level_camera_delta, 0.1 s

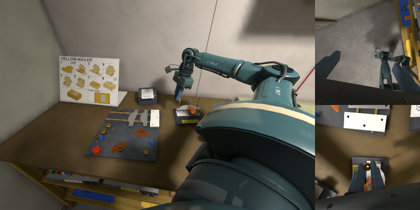R 102 356 544, -20 98 -8, -32 1 95, 14. L -559 140 -150, 0 100 0, 67 0 74, 110. Base. Head -48 37. Camera 499, 0 60 80, 100 0 0

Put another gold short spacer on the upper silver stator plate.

R521499525501500499494 B500500500
